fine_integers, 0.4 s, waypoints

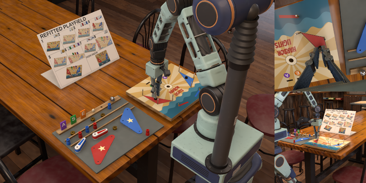R 453 -160 68, 0 0 -100, -1 100 0, 11. Base. Camera -446 907 1154, 55 -57 -61, -72 -69 0
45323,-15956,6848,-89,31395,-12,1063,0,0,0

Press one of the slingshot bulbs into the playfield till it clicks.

45284,-15935,5965,-88,31392,-8,0,-11,13,-2
